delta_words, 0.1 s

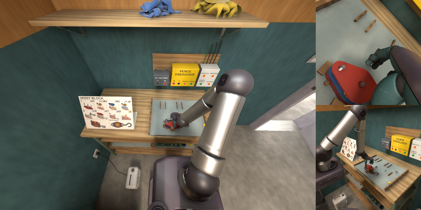R 130 771 444, 1 100 -1, -11 1 99, 77, tips 15 1 124, 24 93 126, 7 93 125, -10 40 62, -21 39 57. Base. Camera 864, 0 78 63, 100 0 0

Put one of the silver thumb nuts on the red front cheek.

R right 1 up 7t500500500i500500500m500500500r500500501l500500501 B500500500
